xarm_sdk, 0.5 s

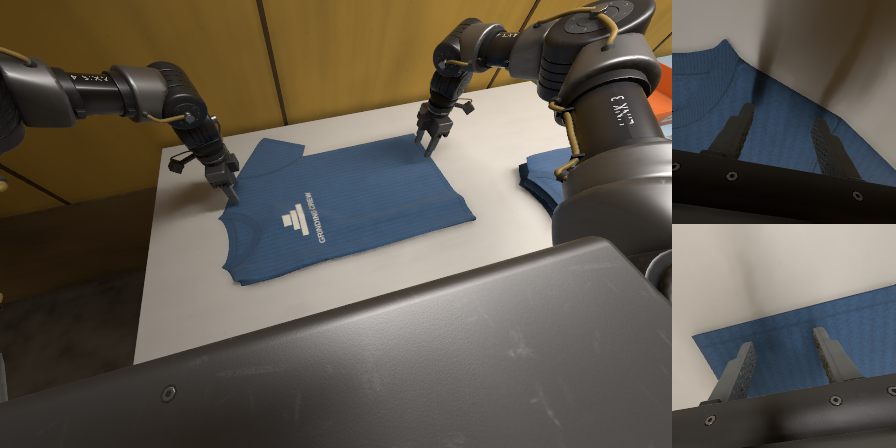R 614 -451 835, -1 0 -100, -100 0 1, 61. L 593 163 834, 0 0 -100, 100 0 0, 61. Base. Head -15 60. Camera 114 -18 1350, 48 -13 -87, -26 -97 0
right.set_servo_cartesian([614.0, -451.5, 834.7, 179.7, 0.2, -90.0])
right.set_gripper_position(469)
left.set_servo_cartesian([592.8, 163.0, 834.5, 180.0, 0.1, 89.9])
left.set_gripper_position(469)
base.move(0.0, 0.0, 0.0)
head.move(-15.0, 60.1)

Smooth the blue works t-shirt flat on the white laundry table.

right.set_servo_cartesian([614.0, -452.3, 824.9, 179.7, 0.1, -90.0])
left.set_servo_cartesian([593.2, 163.0, 824.5, 179.9, 0.2, 89.9])
